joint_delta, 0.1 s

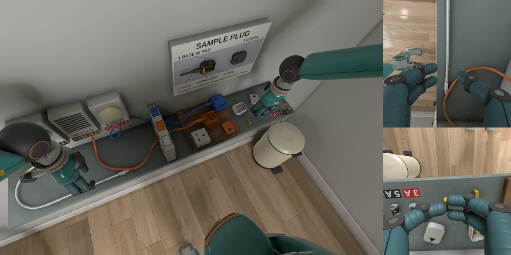R joints 109 69 -125 95 111 -53 -59, 474 -331 33, 0 0 -100, -6 100 0, 0, tips 0 -10 129, 12 7 131, -12 8 131. L joints 112 77 -117 109 -75 62 48, 430 304 89, -1 0 -100, 100 6 -1, 30, tips 0 24 146, 12 -23 147, -12 -23 147. Torso joints 482. Base. Camera 212 94 633, 43 -21 -88, -35 -93 5

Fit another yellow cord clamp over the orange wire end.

R506460524495508487539499t500502499i500498499m500498499 L499500500499500500499499t500500500i500500500m500500500
